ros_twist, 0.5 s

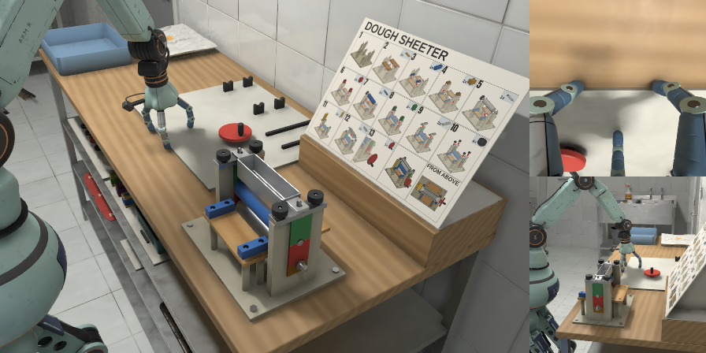R 432 262 21, 13 1 -99, 50 87 7, 108, tips 0 -62 147, 54 32 146, -53 31 146. Base. Camera 16 -847 660, 46 69 -56, 84 -54 2

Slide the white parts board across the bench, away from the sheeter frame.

twist: {linear: {x: 0.025, y: -0.001, z: -0.001}, angular: {x: 0.00, y: 0.00, z: 0.00}}
gripper: {position: 0.104}
thumb: {thumb_x: 0.000, thumb_y: 0.000, thumb_z: 0.000}
index: {index_x: -0.001, index_y: -0.002, index_z: -0.001}
middle: {middle_x: 0.000, middle_y: 0.000, middle_z: 0.000}
cmd_vel: {linear: {x: 0.000, y: 0.000}, angular: {z: 0.000}}
